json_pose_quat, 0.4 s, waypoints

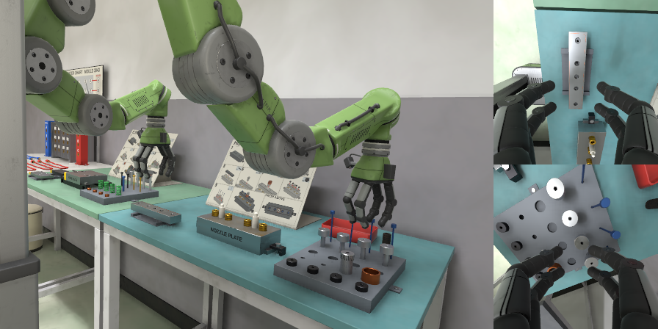R 549 -320 102, 0 1 -100, 91 -41 -1, 36, tips 18 -26 147, 18 26 147, -18 26 147, -18 -26 147. L 431 335 129, 0 0 -100, 100 0 0, 60, tips 18 38 147, 18 -38 147, -18 -38 147, -18 38 147. Base. Camera -198 -546 299, 78 62 -12, 63 -78 6
{"right": {"position": [0.549, -0.320, 0.102], "rotation": [0.005, -0.841, -0.541, -0.001], "gripper": 0.036, "thumb": [0.018, -0.026, 0.147], "index": [0.018, 0.026, 0.147], "middle": [-0.018, 0.026, 0.147], "ring": [-0.018, -0.026, 0.147]}, "left": {"position": [0.431, 0.335, 0.129], "rotation": [0.002, 0.707, 0.708, 0.000], "gripper": 0.060, "thumb": [0.018, 0.038, 0.147], "index": [0.018, -0.038, 0.147], "middle": [-0.018, -0.038, 0.147], "ring": [-0.018, 0.038, 0.147]}, "base": [0.000, 0.000, 0.000]}

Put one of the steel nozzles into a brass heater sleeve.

{"right": {"position": [0.557, -0.380, 0.077], "rotation": [0.000, -0.873, -0.487, 0.002]}, "left": {"position": [0.431, 0.335, 0.130]}}
